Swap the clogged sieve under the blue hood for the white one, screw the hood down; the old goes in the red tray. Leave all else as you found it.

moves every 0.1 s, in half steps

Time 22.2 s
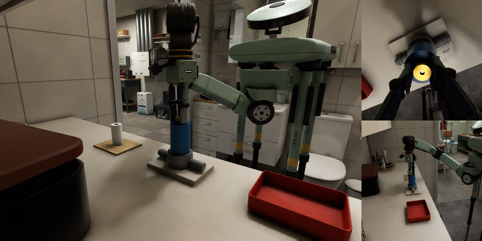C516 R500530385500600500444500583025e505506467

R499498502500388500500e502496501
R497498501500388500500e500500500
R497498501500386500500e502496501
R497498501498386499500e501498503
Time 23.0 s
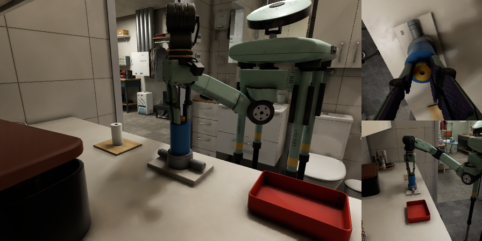C516 R500530386500600500423500436025e505506468

R498498499500390500500e497506496
R498498499500388500500e500500500
R498498499500386500500e500500500
R498498499500386500500e502496501
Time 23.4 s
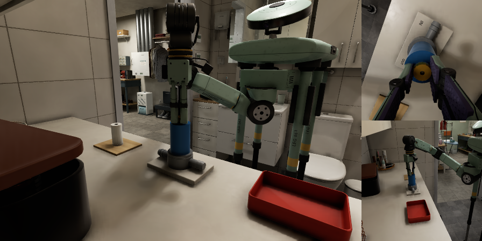C516 R500530386500600500495500400025e504507467

R499498497498388499500e500500500
R499498497498388499500e502496501
R501498498500386500500
R501498498500386500500e499506497
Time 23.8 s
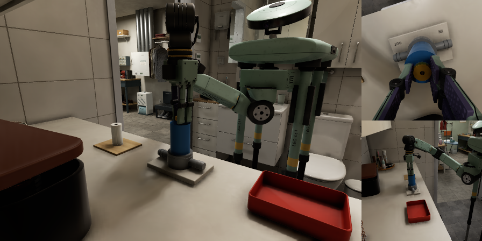C516 R500530386500600500569500428025e504507467

R501498498500392500500e500502500
R501498498498432499500
hold
R500498500500496500500
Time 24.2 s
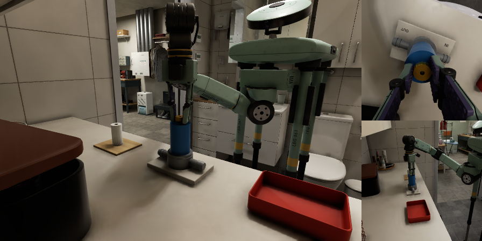C516 R500530386500600500596500471025e504508467

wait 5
R503496499
hold
hold
R502496501500546500511
R502496501500592500500e515468514
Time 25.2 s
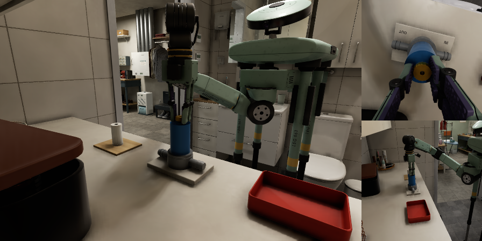C516 R500530386500600500587500451027e504507467

R502496501500614500500
R500500500500612500500
R498502499500612500500
R500500500500614500500e515474510
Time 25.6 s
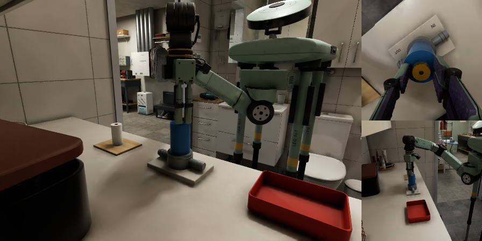C516 R500530386500600500523500403036e508499470

R499498502500612500500e508486506
R500500500500612500500e499502502
R500500500500612500500e500502500
R500500500500612500500e498502499
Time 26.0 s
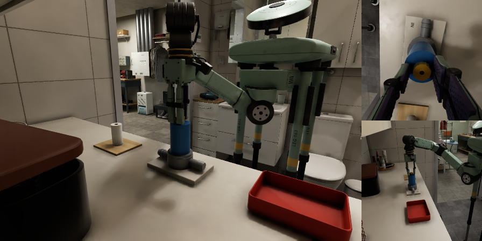C516 R500530386500600500443500418036e509498470

R500500500500616500500e503496504
R500500500500612500500e502498501
R500500500500614500500e498502499
R500500500500614500500e500500500
